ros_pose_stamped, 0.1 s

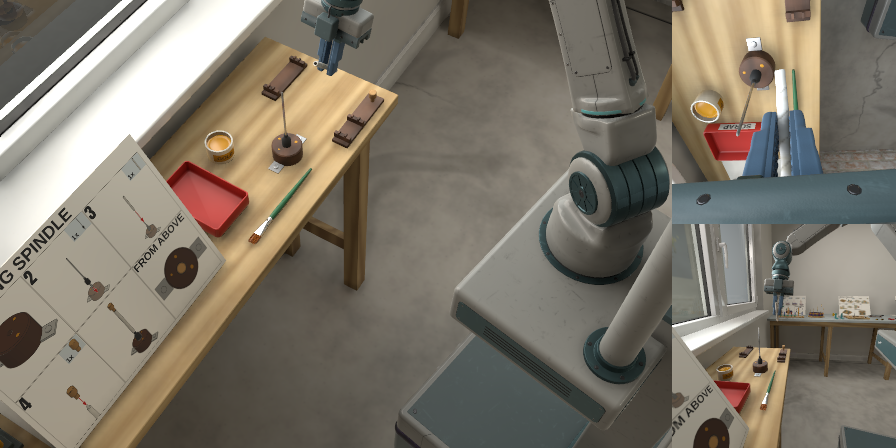R 585 54 226, 2 24 -97, -98 -17 -7, 9. Base. Camera -137 807 1276, 38 -41 -83, -74 -68 -1
pose: {position: {x: 0.5850, y: 0.0540, z: 0.2262}, orientation: {x: -0.762, y: 0.635, z: 0.069, w: 0.102}}
gripper: {position: 0.0086}
base: {forward: 0.0000, left: 0.0000, turn_left: 0.000}

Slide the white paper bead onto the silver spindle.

pose: {position: {x: 0.5955, y: 0.0693, z: 0.2364}, orientation: {x: -0.751, y: 0.626, z: 0.143, w: 0.151}}
gripper: {position: 0.0063}
